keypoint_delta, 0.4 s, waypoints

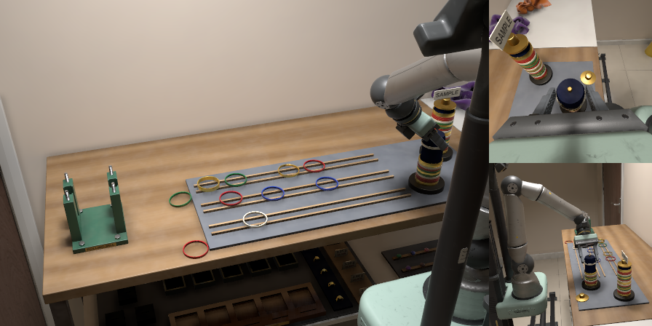R 461 708 1219, 66 71 25, 36 0 -93, 59. Camera 856, -1 53 85, 100 2 0

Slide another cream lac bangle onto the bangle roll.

R500542500495500512505500488
